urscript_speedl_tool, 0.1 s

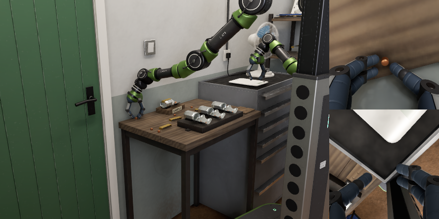R 558 371 1944, 0 100 0, 100 0 4, 39, tips 0 -29 145, 12 28 146, -12 28 146. L -178 539 1743, 0 100 7, -94 3 -35, 17, tips 0 18 145, 12 -17 147, -12 -17 147. Base. Camera 558, -1 28 96, 100 2 0

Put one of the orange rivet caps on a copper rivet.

speedl(in_tool([0.000, 0.000, 0.000, 0.00, 0.00, 0.00]), a=5) # right
rq_move(176) # right
set_thumb([0.000, 0.000, 0.000]) # right
set_index([0.000, 0.000, 0.000]) # right
set_middle([0.000, 0.000, 0.000]) # right
speedl(in_tool([0.000, 0.000, 0.000, 0.00, 0.00, 0.00]), a=5) # left
rq_move(221) # left
set_thumb([0.000, 0.000, 0.000]) # left
set_index([0.000, 0.000, 0.000]) # left
set_middle([0.000, 0.000, 0.000]) # left
set_base([0.000, 0.000, 0.00])
